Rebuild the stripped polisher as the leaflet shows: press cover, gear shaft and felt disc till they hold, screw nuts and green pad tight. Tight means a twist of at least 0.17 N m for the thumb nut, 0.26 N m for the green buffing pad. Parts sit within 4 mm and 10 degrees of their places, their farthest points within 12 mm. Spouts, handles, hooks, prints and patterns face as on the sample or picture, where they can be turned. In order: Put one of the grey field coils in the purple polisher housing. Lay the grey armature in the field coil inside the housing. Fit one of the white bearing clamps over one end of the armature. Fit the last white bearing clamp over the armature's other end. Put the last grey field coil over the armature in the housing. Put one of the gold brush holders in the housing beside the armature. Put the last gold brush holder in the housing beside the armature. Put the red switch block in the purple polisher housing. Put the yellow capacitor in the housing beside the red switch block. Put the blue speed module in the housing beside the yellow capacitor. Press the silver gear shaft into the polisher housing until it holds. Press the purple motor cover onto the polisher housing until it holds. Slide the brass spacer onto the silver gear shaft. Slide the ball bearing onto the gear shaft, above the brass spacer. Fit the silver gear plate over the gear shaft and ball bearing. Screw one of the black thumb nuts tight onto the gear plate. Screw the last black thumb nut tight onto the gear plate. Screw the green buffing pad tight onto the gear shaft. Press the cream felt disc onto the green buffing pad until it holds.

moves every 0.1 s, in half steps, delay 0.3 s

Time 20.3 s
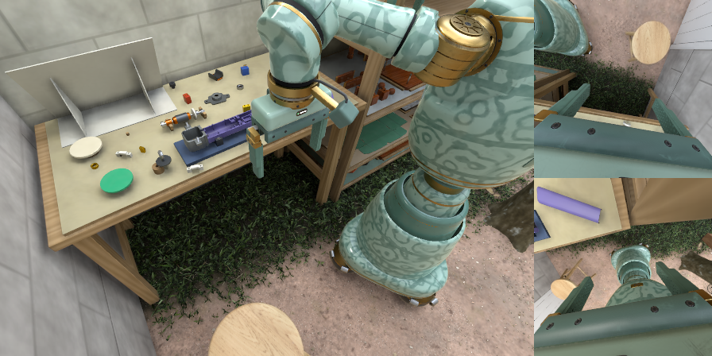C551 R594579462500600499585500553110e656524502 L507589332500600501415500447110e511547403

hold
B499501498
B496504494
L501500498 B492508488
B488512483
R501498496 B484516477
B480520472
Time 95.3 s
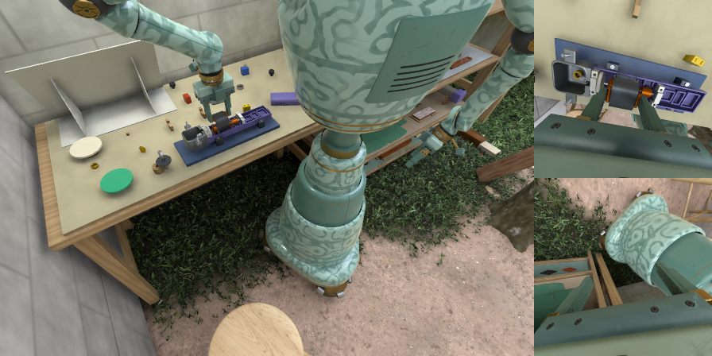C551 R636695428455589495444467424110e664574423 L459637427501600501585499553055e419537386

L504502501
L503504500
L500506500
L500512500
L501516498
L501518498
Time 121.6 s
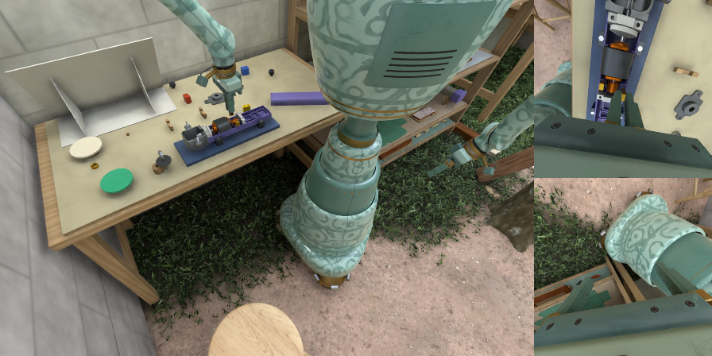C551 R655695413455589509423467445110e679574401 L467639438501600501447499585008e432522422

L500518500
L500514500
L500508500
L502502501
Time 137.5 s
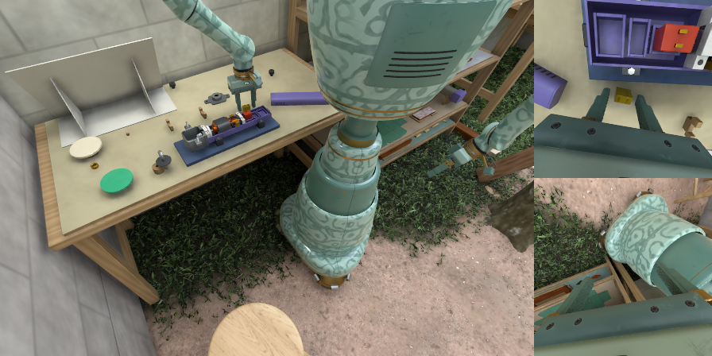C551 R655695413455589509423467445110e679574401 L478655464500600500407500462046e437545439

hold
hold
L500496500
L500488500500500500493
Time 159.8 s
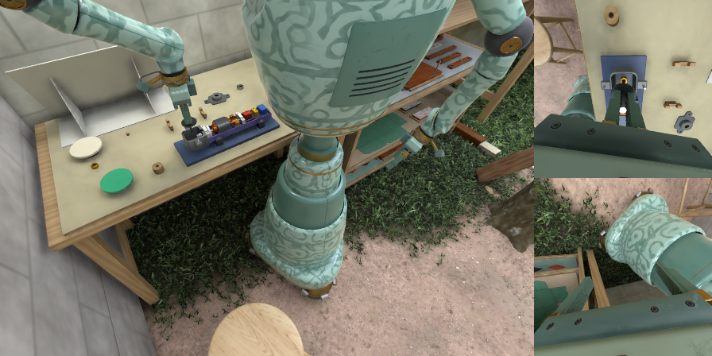C551 R618695426455589495445467424110e646574421 L438629413501600501469500595011e402528371

hold
L497500500
L496502499
L498504499
L498508499
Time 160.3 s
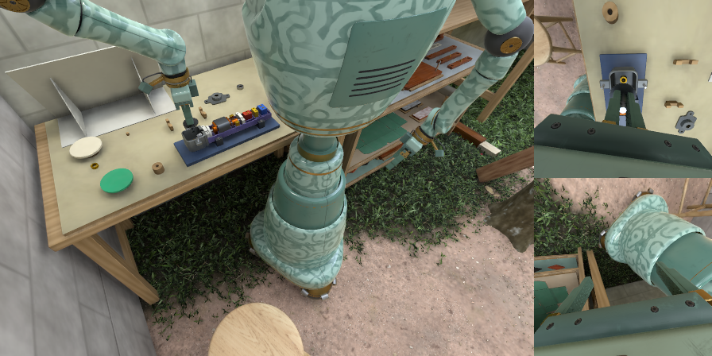C551 R618695426455589495445467424110e646574421 L439631414501600501470500595011e401529372

L500516500
L500522500
L500526500e497510520
L498526499
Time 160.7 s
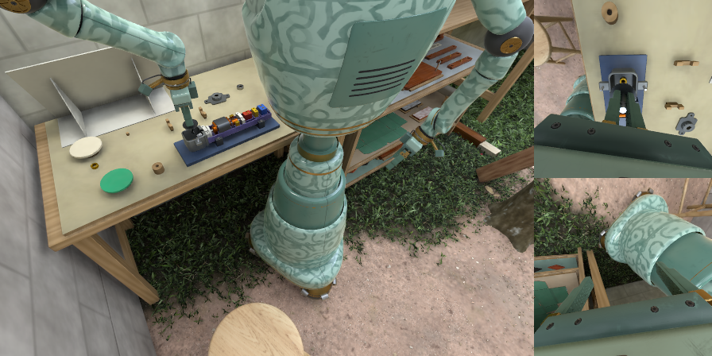C551 R618695426455589495445467424110e646574421 L438632414501600501469500595011e401530372

L500524500
L501520498
L500512500
L500506500
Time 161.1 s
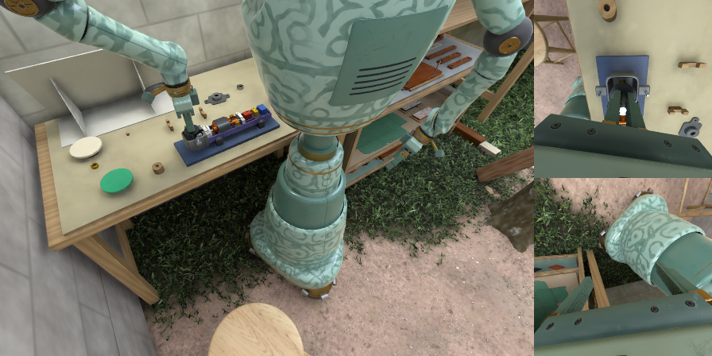C551 R618695426455589495445467424110e645574421 L438638414501600501469500595011e401532376

hold
hold
hold
L500502500
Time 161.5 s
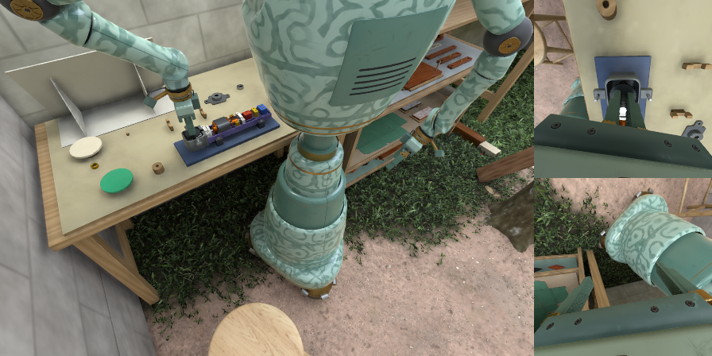C551 R618695426455589495445467424110e645574421 L438641414501600501469500595011e401535378

L500506500
L501512498
L501518498
L500522500
L501528498500500500500
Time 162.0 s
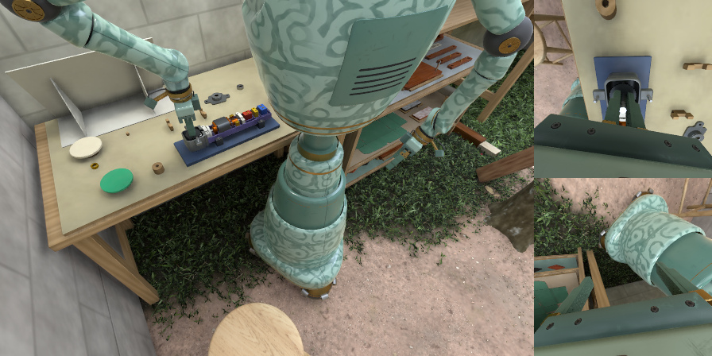C551 R618695426455589495445467424110e645574421 L438642414501600501469500595011e401535378

L501534498
L501536498
L497500500
hold
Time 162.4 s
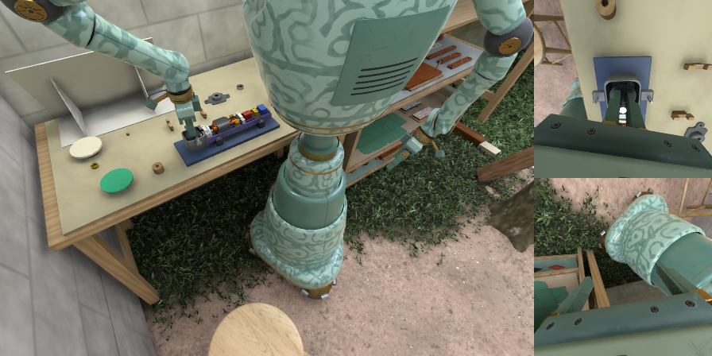C551 R618695426454589495445467423110e645574421 L438643414501600501469499595011e401536379

hold
hold
hold
L500504500
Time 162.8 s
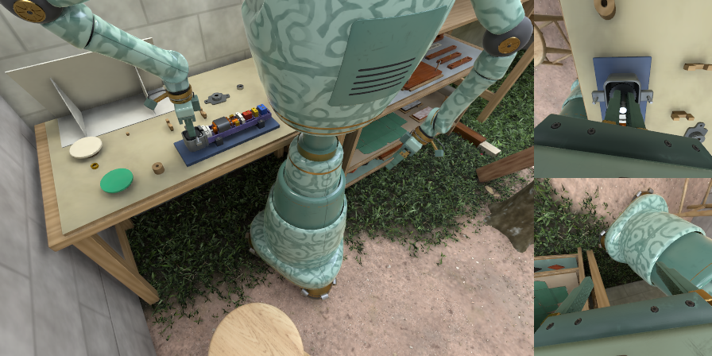C551 R618695426455589495445467424110e645574421 L438643414501600501470500595011e401536379

L500508500
L501512498
L503516500
L501516498501500498500
hold
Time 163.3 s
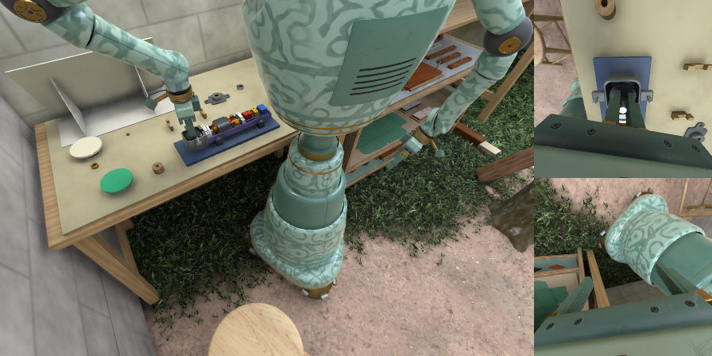C551 R618695426455589495445467424110e645574421 L438643414501600501469499595011e401536379

hold
L501512498
L501508498
L501504498
L503500500
L503498500
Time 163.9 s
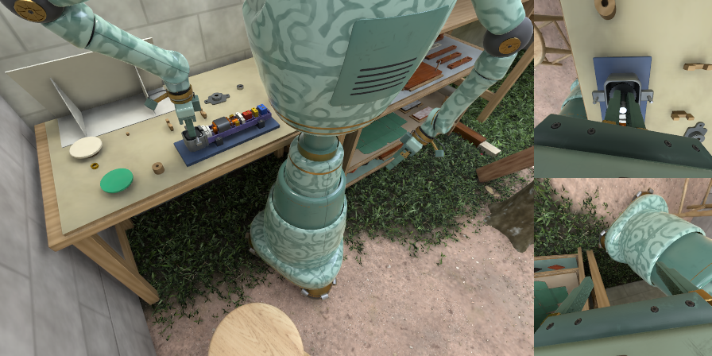C551 R618695426455589495445467424110e645574421 L438643414501600501469499595011e401536379

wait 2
L503498500501500498510
L503498500501500498506
hold
L500500500500500500500
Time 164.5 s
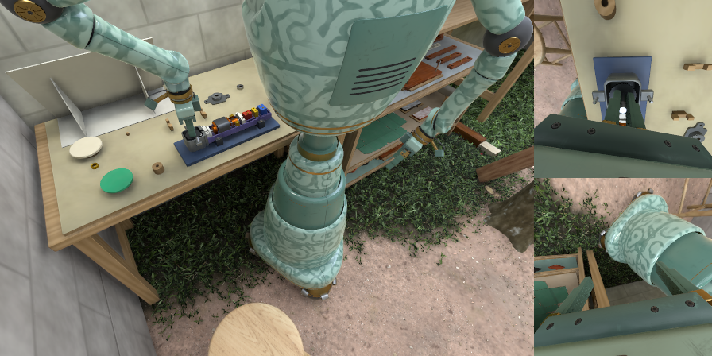C551 R618695426455589495445467424110e645574421 L438643414501600501469499595011e401536379

L500496500
L500486500
L499468502
L499448502
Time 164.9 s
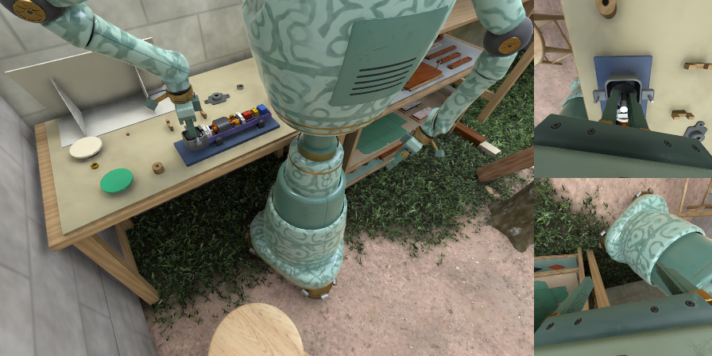C551 R618695426455589495445467424110e645574421 L438643414501600501469499595017e401536378

L506440505
L516442512500502500500
L532456527500504500540
L550476543500504500540
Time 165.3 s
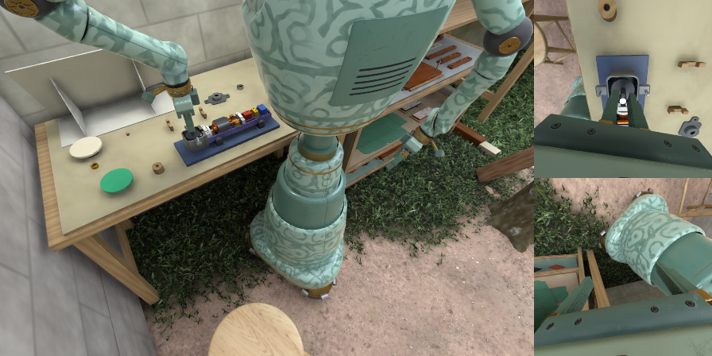C551 R618695426455589495445467424110e645574421 L438636414501600501470499595017e401531375

L565496557500506500540
L574510564498508499540e501562604
L579516568500510500540
L581518569500510500525
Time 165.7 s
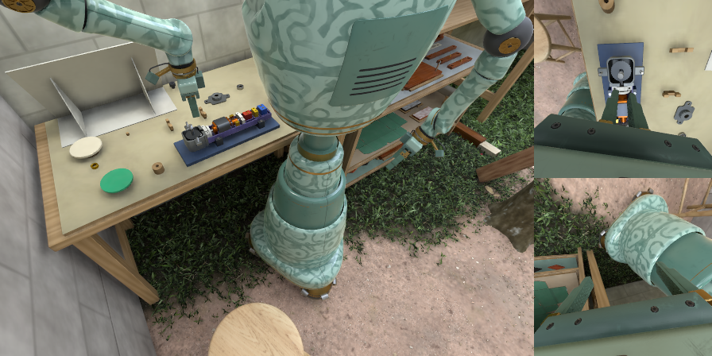C551 R618695426455589495445467424110e645574421 L445626420501600502472499596017e401532377

L583518569500508500500
L582518570500508500500
L582518570501508498500
L582518567501508498500
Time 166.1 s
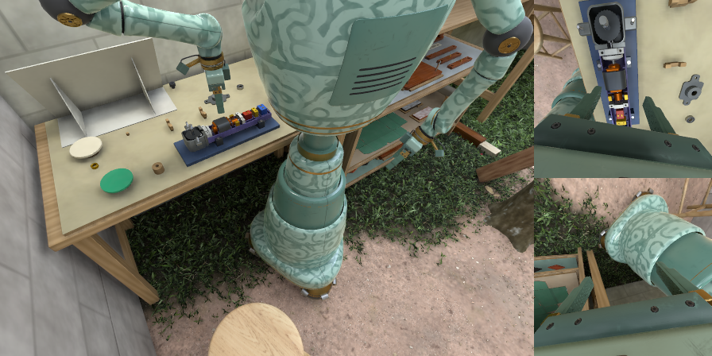C551 R618695426455589495445467424110e645574421 L462629434501600501478499598076e403546401

L582518567500508500500
L581518569500510500500
L579520568501510498500
L577524567503508500500
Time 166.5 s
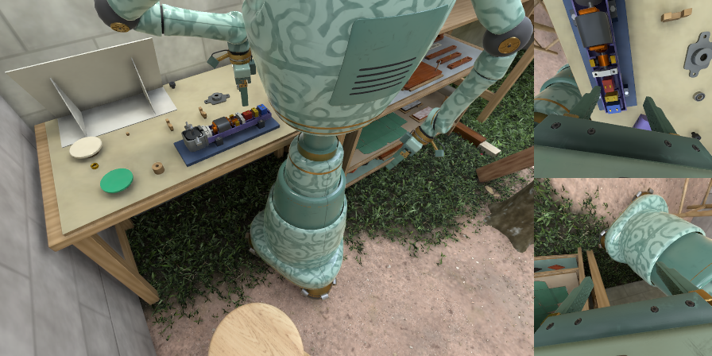C551 R618695426455589495445467424110e645574421 L480633450501600501484500599076e415557423

L577528564503508500500
L575532563501508498500
L569532558501508498500
L561530552501506498500
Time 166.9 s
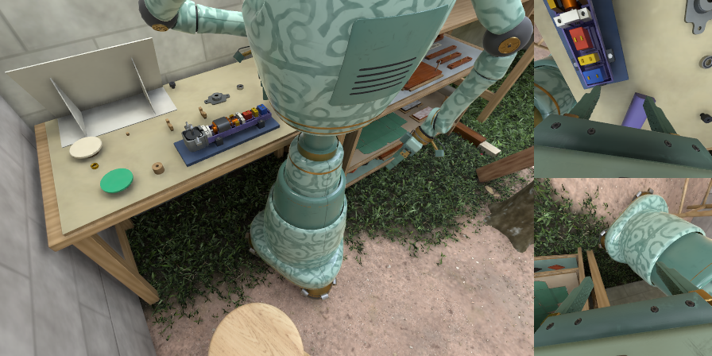C551 R618695426455589495445467424110e645574421 L498638465501600500491500600076e432563440

L545526540501504498500
L526518525502504501500
L513510513
hold
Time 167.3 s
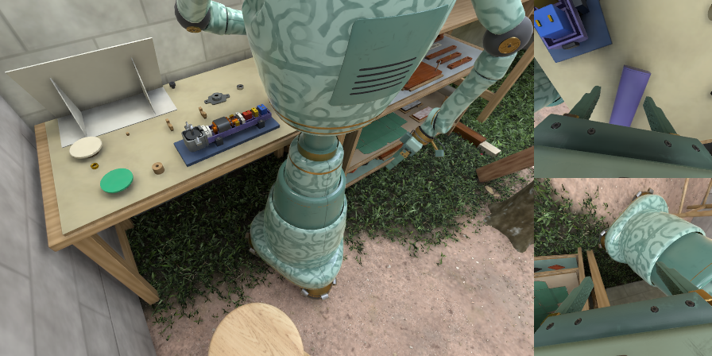C551 R618695426455589495445467424110e645574421 L514645478502600500496500600076e451568448

L500500500501500498500
hold
hold
hold
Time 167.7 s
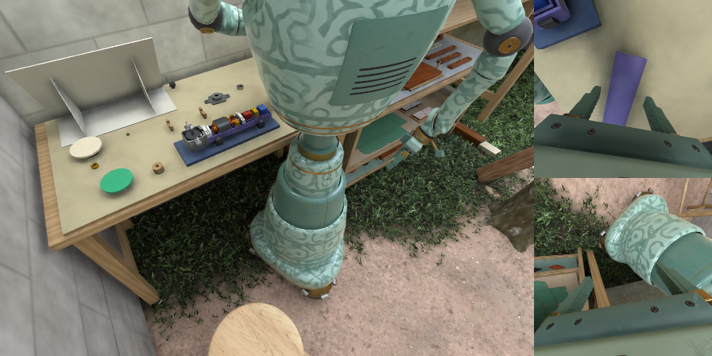C551 R618695426455589495445467424110e645574421 L518648481501600500498500600076e457569449

L511502498
L527504501
L547506501
L560510500
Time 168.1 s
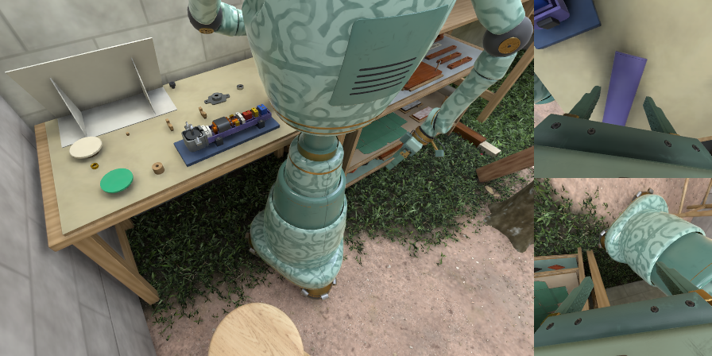C551 R618695426455589495445467424110e645574421 L518648481502600501498499600076e456569449

L550522500
L533534500
L516536499
L504534498
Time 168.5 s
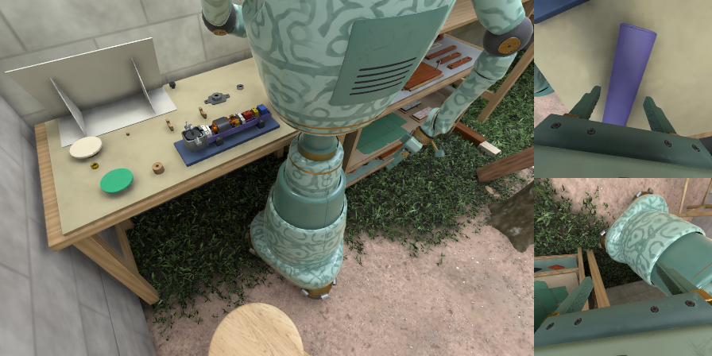C551 R618695426455589495445467424110e645574421 L527649481501600500498500600076e465571450

L500524500
L500512500
hold
L500500500500502500471
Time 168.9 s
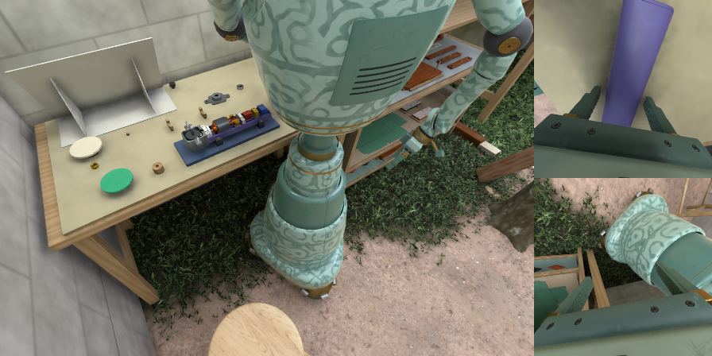C551 R618695426455589495445467424110e645574421 L532658481501600500498500600076e473574448

hold
hold
hold
L500498500
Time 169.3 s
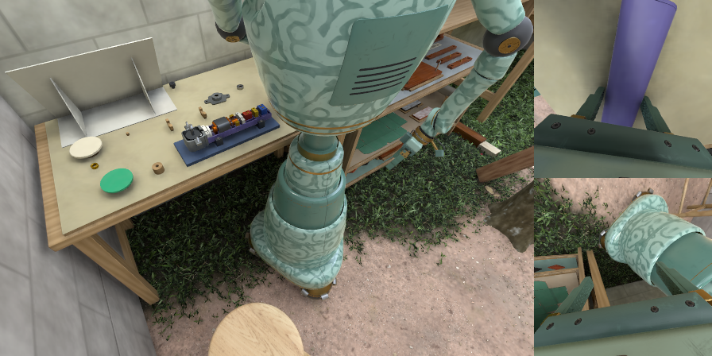C551 R618695426455589495445467424110e645574421 L532659481501600500499500600057e474574448

L500488500
L500476500
L497462498500502500500e479482514
L492450497500506500500
L480446493500518500500
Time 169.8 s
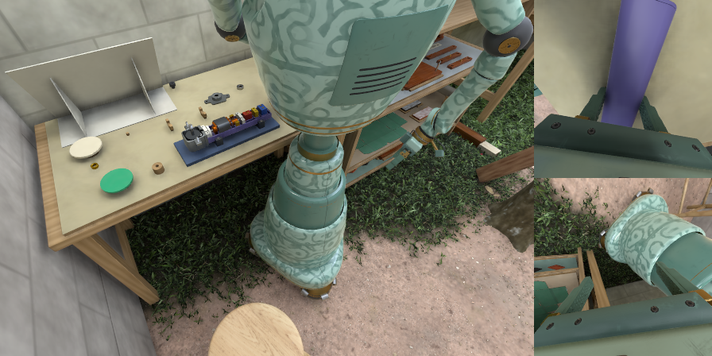C551 R618695426455589495445467424110e645574421 L532657481502600500499500600057e473574448

L470448487499530502500
L461456482499542502500
L453464479499550502500
L450470477499552502500
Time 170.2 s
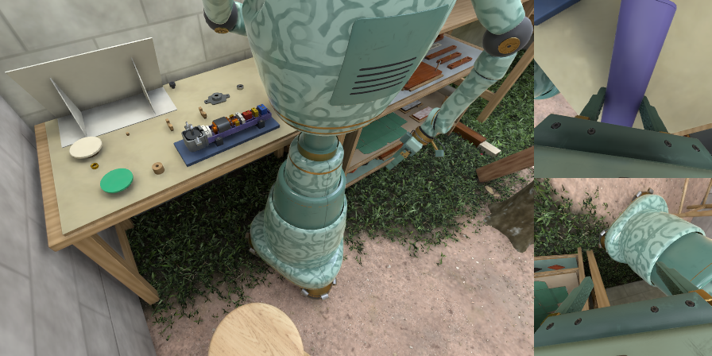C551 R618695426455589495445467424110e645574421 L529646480502600501509499600057e467570451

L449476478500554500500
L449482478498556499500
L449486478497554500500
L447490477499554502500
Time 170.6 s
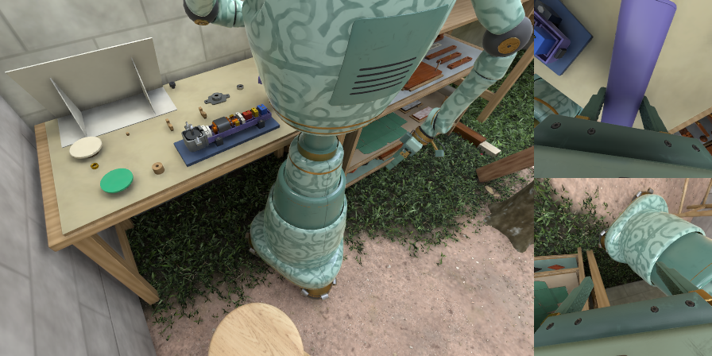C551 R618695426455589495445467424110e645574421 L519639476501600501545499589057e454565452

L445494476499556502500
L445498476499556502500
L446498479500556500500
L446498479500558500500
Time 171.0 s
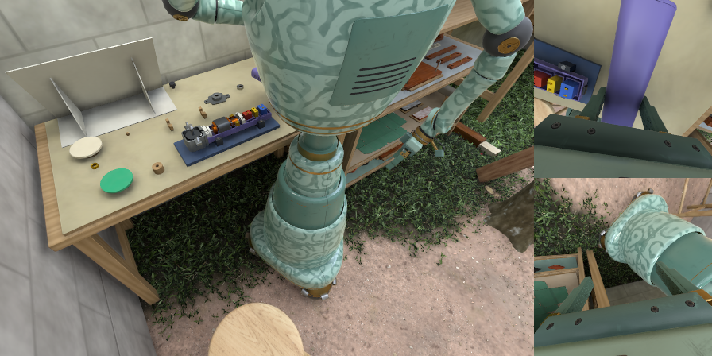C551 R618695426455589495445467424110e645574421 L507636471501600500578499563057e442561449

L445496476500558500500
L445496476500556500500
L444498478499558502500
L445498476499558502500
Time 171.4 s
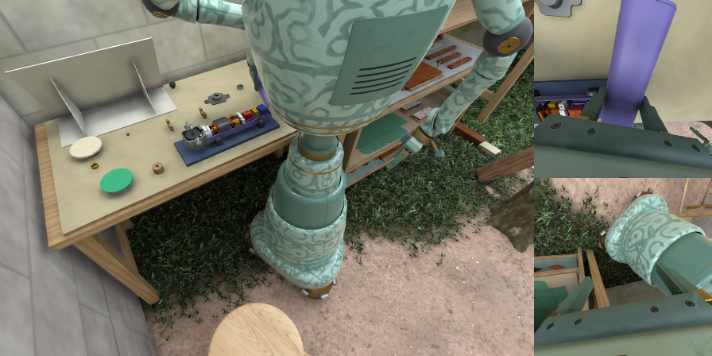C551 R618695426455589495445467424110e645574421 L495636466501600500597499523057e431557444

L445496476500558500500
L444496478500558500500
L444498475497558500500
L445498476497558500500
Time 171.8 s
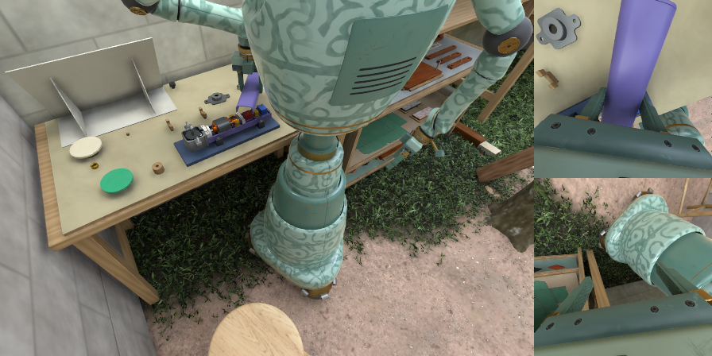C551 R618695426455589495445467424110e645574421 L483635461501600500598499479057e421553437

L445496476500558500500
L450498480500554500500
L456502482500546500500
L467504487500534500500
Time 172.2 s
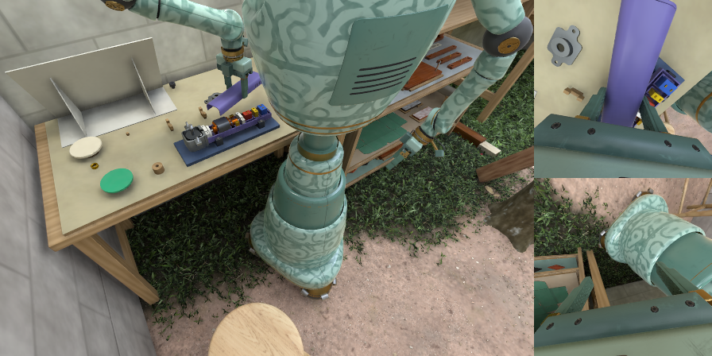C551 R618695426455589495445467424110e645574421 L471634455501600500579499439057e413547428

L478506489499522502500
L489508494499512502500
hold
L500502500
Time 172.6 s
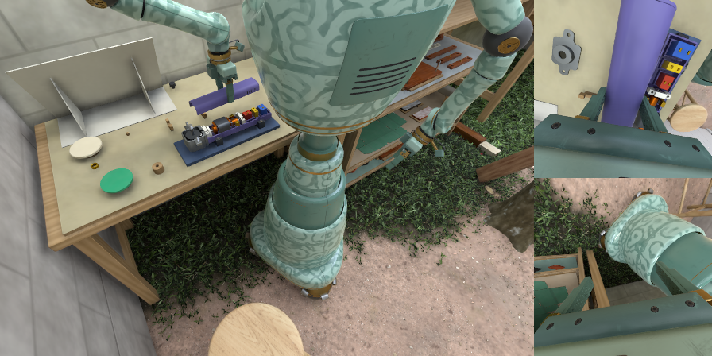C551 R618695426455589495445467424110e645574421 L462635452500600500556500417057e408543421

hold
hold
hold
L507500490498500499500
L515500481495500496500
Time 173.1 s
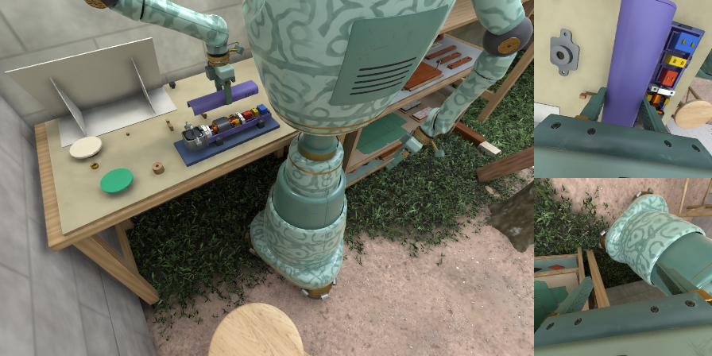C551 R618695426455589495445467424110e645574421 L461636451500600500553500415057e408544420

L523500467492500494500
L531500456490500493500
L535502451489500492500
L534502453489500492500
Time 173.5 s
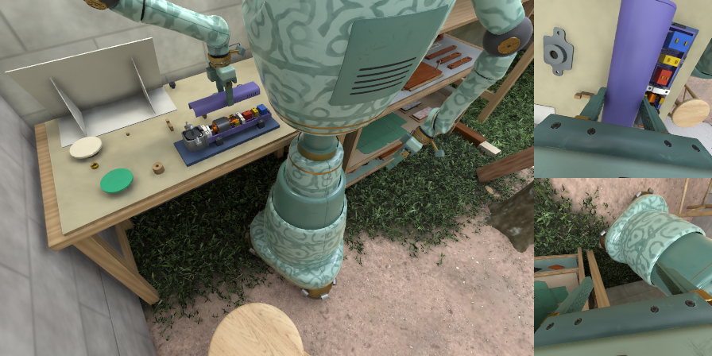C551 R618695426455589495445467424110e645574421 L462636449501600498553498415057e408544420

L526508462489500494500
L519514475492502497500
L510518487497502498500
L501520496
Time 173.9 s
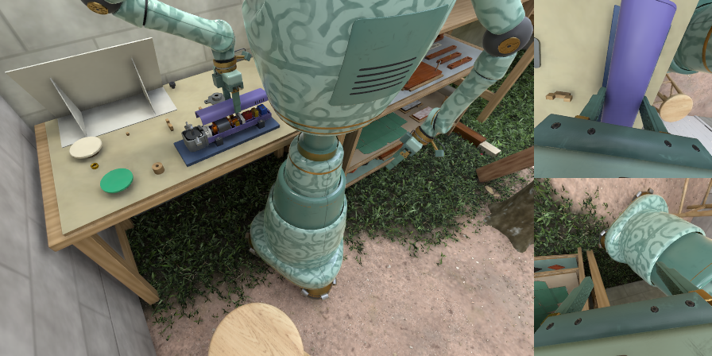C551 R618695426455589495445467424110e645574421 L470637438507599489553487416057e408546419

L498516499
L501510498
L502506497503500502500
L505504494506500505500
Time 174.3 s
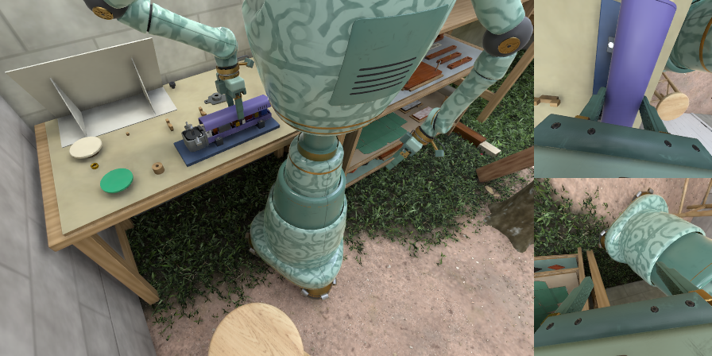C551 R618695426455589495445467424110e645574421 L472641436509599487552484416057e410549420

L504504495512500507500
L502504497517500511500
L500508497516500509500
L500510497509500504500
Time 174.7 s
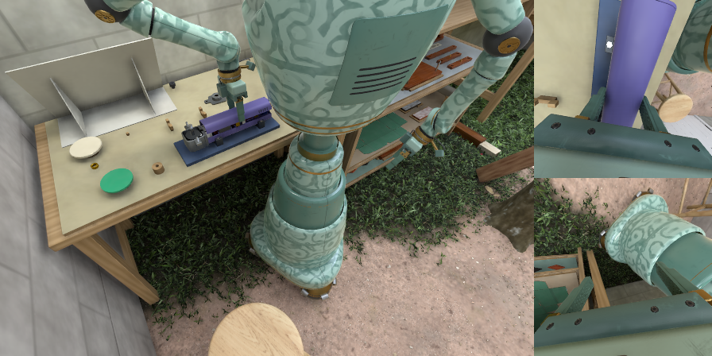C551 R618695426455589495445467424110e645574421 L473643435506599491552489416057e410551420

L497506500
L498504503500500500500
L496504505
L495504506
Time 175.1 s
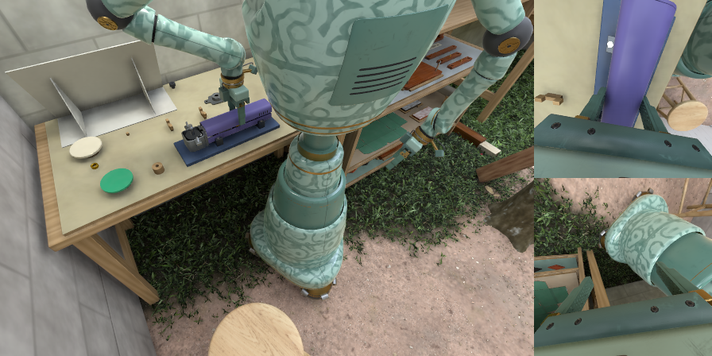C551 R618695426455589495445467424110e645574421 L473644435500600500553500415057e411554418

L498504503
L500500500
L501500498
hold
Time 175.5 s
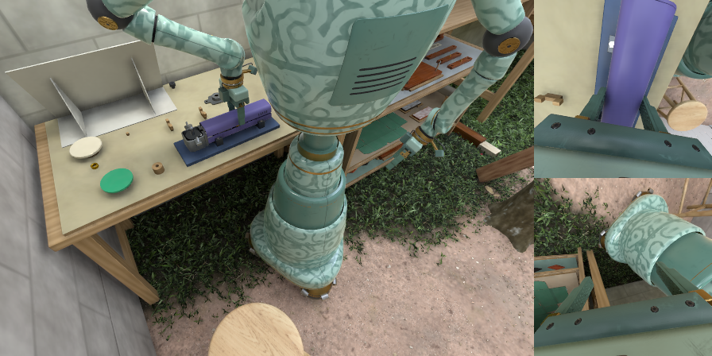C551 R618695426455589495445467424110e645574421 L472645435501600499553499415057e411554418

hold
hold
L500504500
L500508500
L498514499
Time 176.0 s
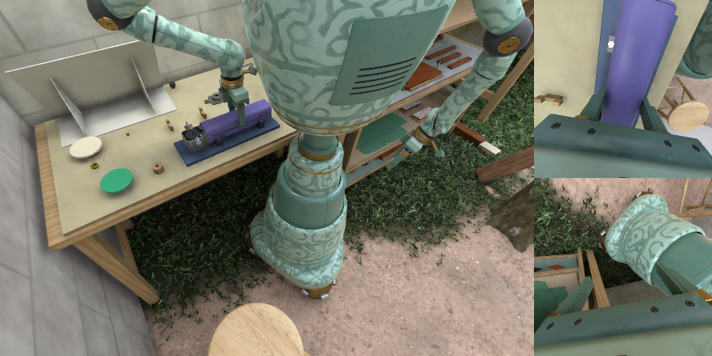C551 R618695426455589495445467424110e645574421 L472645435501600500553500415057e411554418

L498522499
L498526499
L498530499
hold
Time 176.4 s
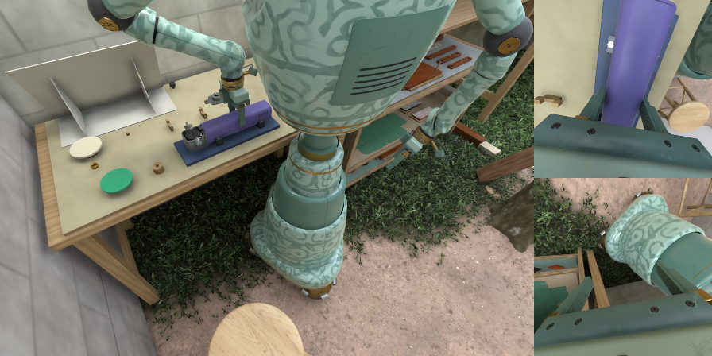C551 R618695426455589495445467423110e645574421 L472646435501600500553500415057e412555418

hold
L497522498
L497514498
L498506499
L498500499
L498498499
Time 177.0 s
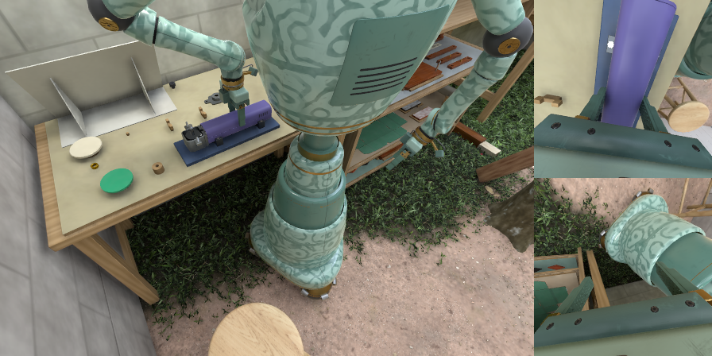C551 R618695426455589495445467424110e645574421 L472646435501600500553500415057e412555418

hold
hold
L498498499500500500510
L498498499500500500508
hold
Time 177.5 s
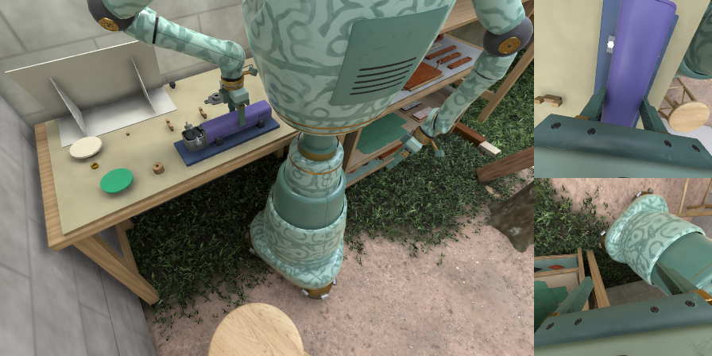C551 R618695426455589495445467424110e645574421 L472646435501600500553500415057e412555418

hold
L500494500
L500486500
L500470500
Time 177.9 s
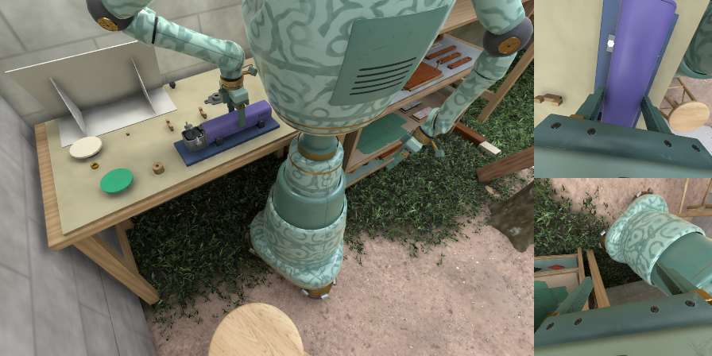C551 R618695426455589495445467424110e645574421 L472646435501600500553500415065e411555418

L498452499500498500500
L490446497500492500500
L479448491500484500500
L461458485499472502475
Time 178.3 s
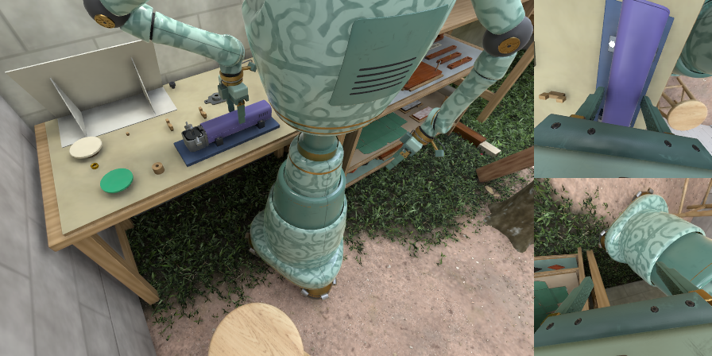C551 R618695426455589495445467424110e645574421 L472642435501600500553500415065e410553417

L445476480500458500500
L433488476498450499500
L425494473498446499500
L423498472500444500500
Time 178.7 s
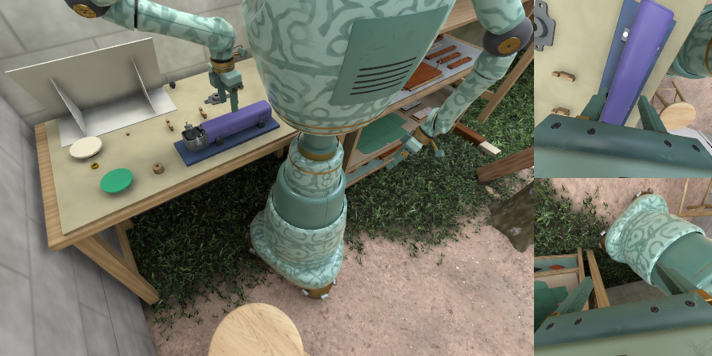C551 R618695426455589495445467424110e645574421 L465631433500600501566500425041e405545411

L425498473500444500500
L425498473499444502500
L425500473499444502500
L428502473500446500500
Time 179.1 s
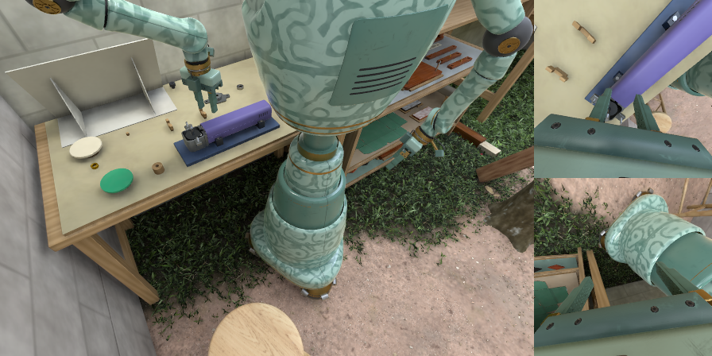C551 R618695426455589495445467424110e645574421 L449629427501600501591499459040e400537392

L428502473500446500500
L427506474499446502500
L427510474499446502500
L425514473500444500500
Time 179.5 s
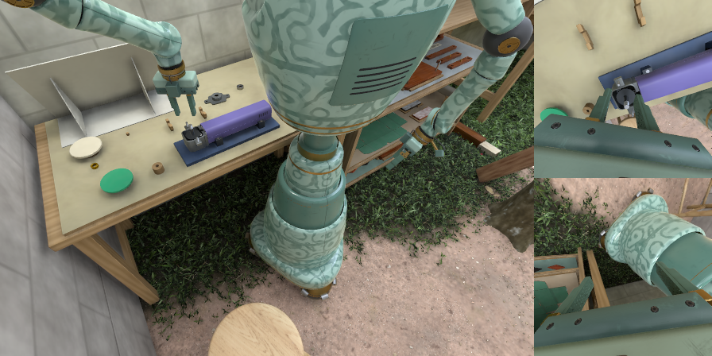C551 R618695426455589495445467424110e645574421 L432630421501600501600499500040e400529376

L422518473502444501500
L422520473502444501500
L425520473500444500500
L425520473500444500500
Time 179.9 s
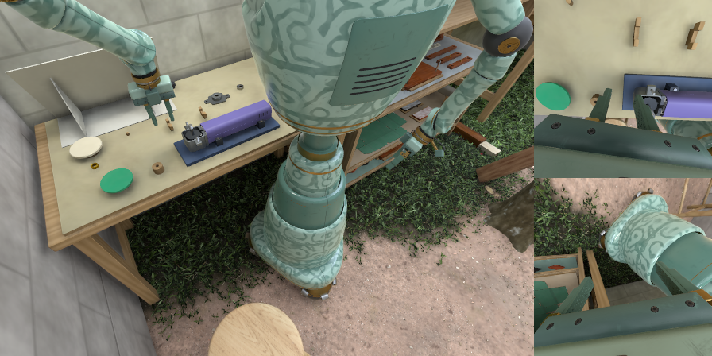C551 R618695426455589495445467424110e645574421 L418632416501600500593499537040e402524368

L422520473499444502500
L422522473499444502500
L422522473500444500500
L423520472500444500500
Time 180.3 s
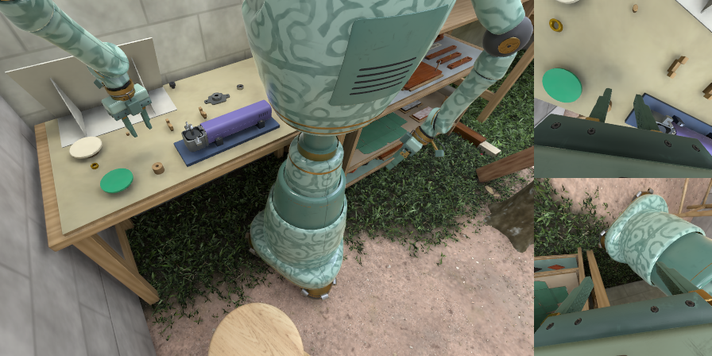C551 R618695426455589495445467424110e645574421 L399637410501600501564498577040e403523366

L423520472499444502500
L422520473499444502500
L422520473500442500500
L428520475500446500500
